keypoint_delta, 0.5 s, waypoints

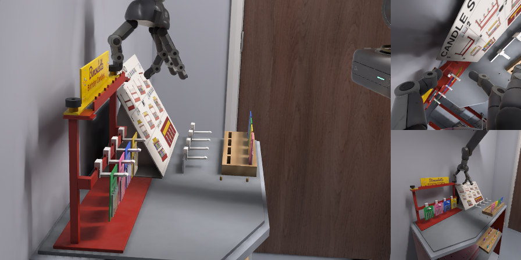R -145 261 1529, -23 97 -11, 87 26 42, 61, tips 0 -44 176, 30 125 157, 0 41 178, -30 124 157. Base. Camera 564, 1 27 96, 100 -4 0

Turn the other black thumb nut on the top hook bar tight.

R507500461505502500496499497t500501500i500500500m500500500r500500500 B500500500
